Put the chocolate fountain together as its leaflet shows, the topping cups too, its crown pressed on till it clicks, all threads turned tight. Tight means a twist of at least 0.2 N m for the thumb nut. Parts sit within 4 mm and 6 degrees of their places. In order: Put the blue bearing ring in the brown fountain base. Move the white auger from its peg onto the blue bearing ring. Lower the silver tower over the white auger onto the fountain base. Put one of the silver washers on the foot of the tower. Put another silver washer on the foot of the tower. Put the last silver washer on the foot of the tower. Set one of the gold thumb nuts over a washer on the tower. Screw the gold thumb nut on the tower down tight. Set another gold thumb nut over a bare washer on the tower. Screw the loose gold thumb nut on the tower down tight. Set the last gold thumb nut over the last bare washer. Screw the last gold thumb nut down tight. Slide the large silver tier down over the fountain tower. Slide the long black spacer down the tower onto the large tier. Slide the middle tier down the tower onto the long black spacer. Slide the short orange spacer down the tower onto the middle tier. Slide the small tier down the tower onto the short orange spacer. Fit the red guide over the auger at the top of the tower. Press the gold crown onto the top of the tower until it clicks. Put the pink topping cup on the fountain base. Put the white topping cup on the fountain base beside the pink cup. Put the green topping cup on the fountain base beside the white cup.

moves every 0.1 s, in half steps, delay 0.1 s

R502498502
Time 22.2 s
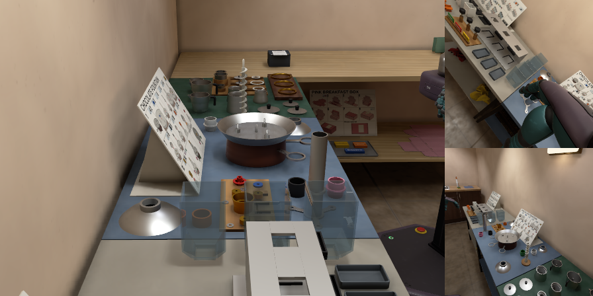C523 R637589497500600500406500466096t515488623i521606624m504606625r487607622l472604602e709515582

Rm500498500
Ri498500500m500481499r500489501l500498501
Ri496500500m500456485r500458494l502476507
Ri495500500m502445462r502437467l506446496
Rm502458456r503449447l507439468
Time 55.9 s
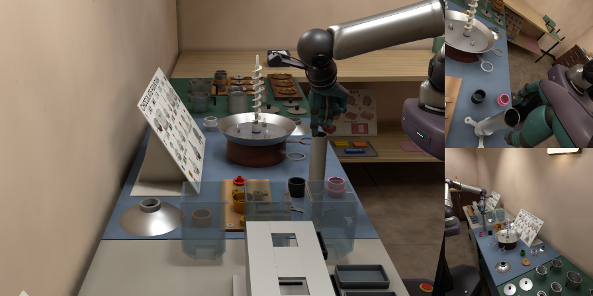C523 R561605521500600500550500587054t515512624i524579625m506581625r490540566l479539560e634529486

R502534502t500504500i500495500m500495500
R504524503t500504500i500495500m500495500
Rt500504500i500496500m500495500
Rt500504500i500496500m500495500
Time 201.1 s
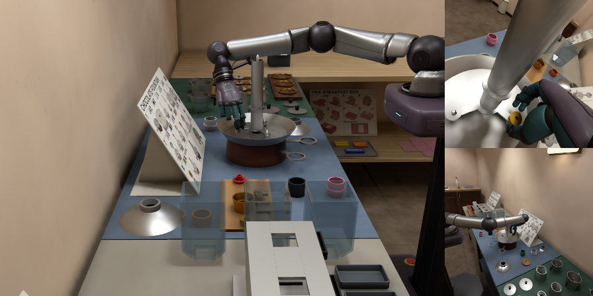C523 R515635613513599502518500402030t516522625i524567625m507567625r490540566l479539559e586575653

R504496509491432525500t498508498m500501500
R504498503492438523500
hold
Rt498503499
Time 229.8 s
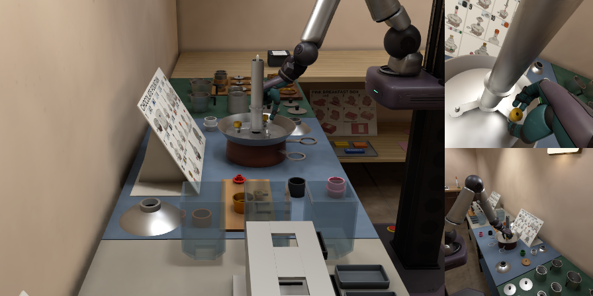C523 R538634627495599487406500535028t515525625i524568625m506568626r490542561l478540556e603507652

Rt500501500r500500502l501499503
Rr500500502l501500502
R494498501r500500502
R484498497498500500500r500500502l500500501
R478500496
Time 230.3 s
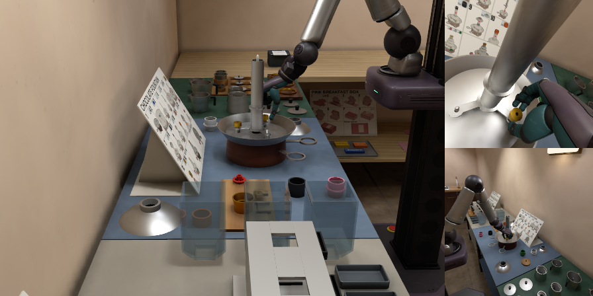C523 R537634628495599487406500535027t515526625i524568625m506568626r490542564l479539559e602507652

R479500494r500499501
R483500495
R484498497t502505499r500499501
R484498501
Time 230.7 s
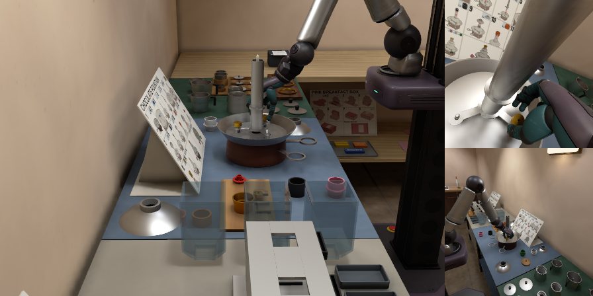C523 R534634626495599486406500535032t514522625i524568625m506568626r490541565l478539560e601508652

R483498503t501507498r500499501
R485498505t500508498
R484498507t499509498
R486498512
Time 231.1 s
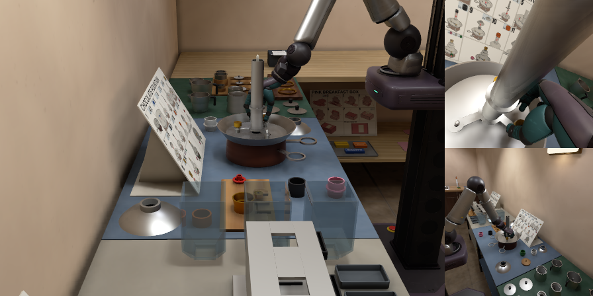C523 R532634626495599486406500535030t517523624i524568625m506568626r490540566l478539560e600509652

R487498516t498508499
R490498519t497506499
R492498519t496505499
R496498520t495502499
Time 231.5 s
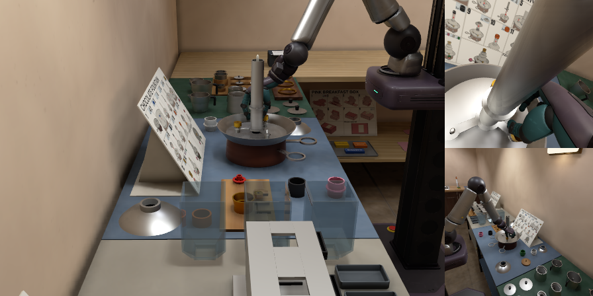C523 R529634627495599486406500535023t519530624i524568625m506568626r490540566l478539560e599509652

R498500520t494500500
R500500520t494498500
R504500521t493496501
R506500520t494494501
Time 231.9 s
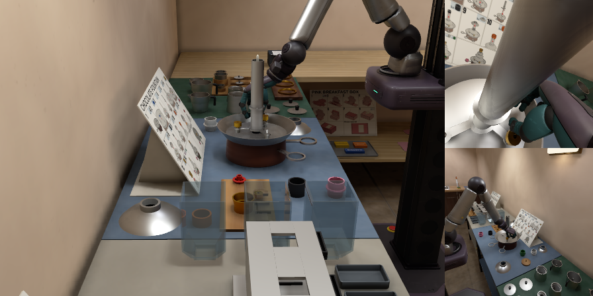C523 R528634629495599486406500535020t516533623i524568625m506568626r490540566l478539560e599509653

R511500518t494493501
R513502517t495491501
R515502515t497490502
R516502511t498490502
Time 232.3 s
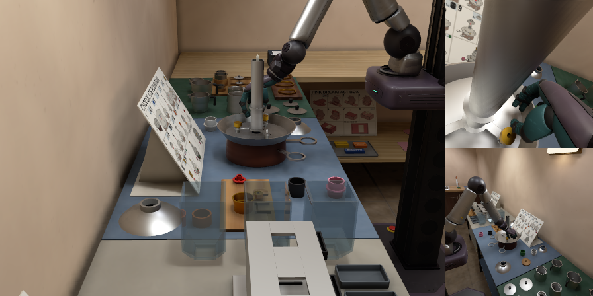C523 R529634632495599486406500535022t513531623i524568625m506568626r490540566l478539560e600508654

R519502508t499490502
R520500504t501491501
R520500500t502491501
R519500497t503492501
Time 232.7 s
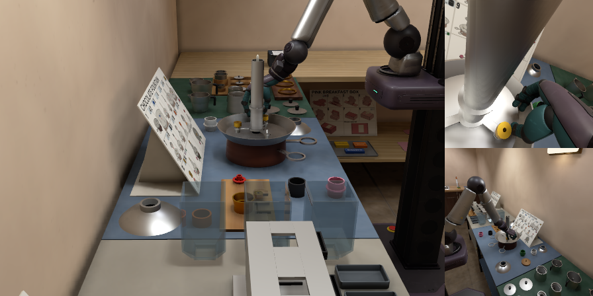C523 R531634633495599487406500535027t510526624i524568625m506568626r490540566l478539560e601508655

R519500495t504494501
R518500493t505497501
R516500491t506500500
R512500488t506501500
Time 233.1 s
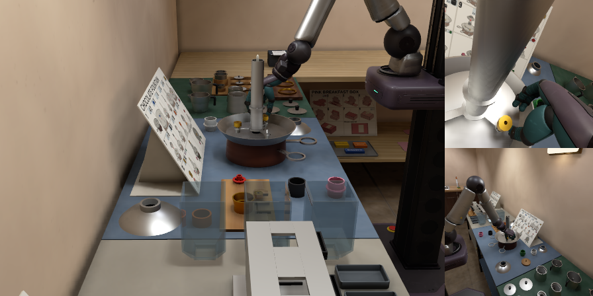C523 R534634633495599487406500535033t511520625i524568625m506568626r490540566l478539560e602507656

R510500488t506503500
R508498487t505504500
R507498485t505505499
R503498484500500500500t505506499
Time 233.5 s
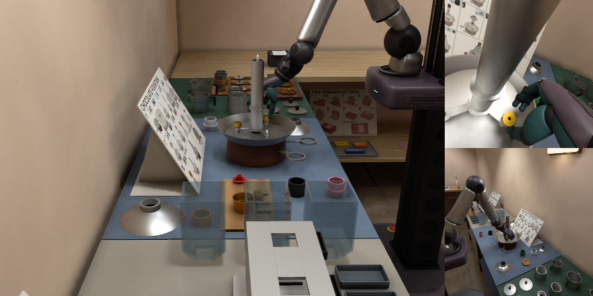C523 R536634631495599487406500535032t514521625i524568625m506568626r490540566l478539560e602507655

R499498484
R495498485t506506499
R492498486t506507499
R490498488t505508499
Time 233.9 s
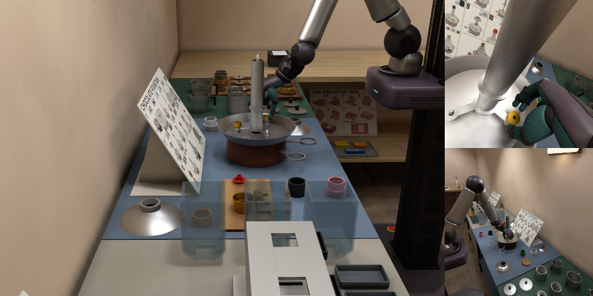C523 R536634629495599487406500535031t515522625i524568625m506568626r490540566l478539560e602507654

R489498492t503509499
R487498493t501509499
R486498497t500508499
R486498499t498507499
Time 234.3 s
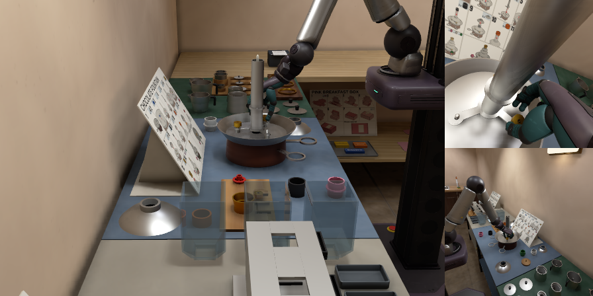C523 R534634626495599486406500535028t519525625i524568625m506568626r490540566l478539560e600508652

R485498503
R487498506t496504499
R486498510t495503499
R486498512t495502499
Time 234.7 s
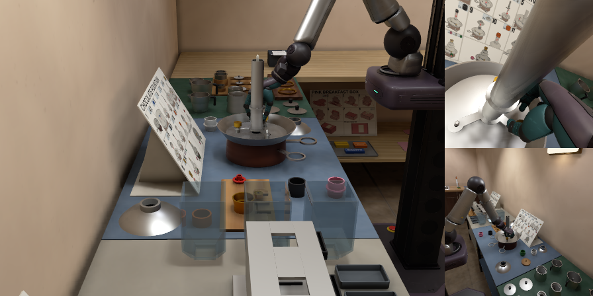C523 R532634626495599486406500535024t519529624i524568625m506568626r490540566l478539560e600508652

R487498514t495502499
R489498516t494501499
R492500519
R494500521t493499500
